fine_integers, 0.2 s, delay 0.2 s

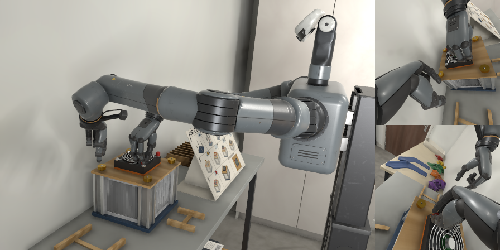R 555 186 234, 0 0 -100, 32 95 0, 4, tips 17 36 123, 24 55 124, 6 58 124, -14 43 57. L 640 319 282, 0 0 -100, -50 87 0, 19, tips 17 -21 124, 26 -71 126, 6 -44 75, -13 -41 66. Base. Camera 61 1182 697, 32 -90 -29, -94 -35 6
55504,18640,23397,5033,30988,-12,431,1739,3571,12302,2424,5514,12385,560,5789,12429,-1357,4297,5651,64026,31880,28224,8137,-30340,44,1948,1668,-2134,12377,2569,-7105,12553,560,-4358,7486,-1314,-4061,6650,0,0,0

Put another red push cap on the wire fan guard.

55490,18680,23215,5028,30983,-16,0,1741,4676,11999,2424,4967,12235,560,4843,11980,-1344,4273,5660,64022,31921,28215,8137,-30340,46,1960,1742,-2107,12373,2603,-7107,12552,560,-4358,7425,-1325,-4060,6660,-3,0,3
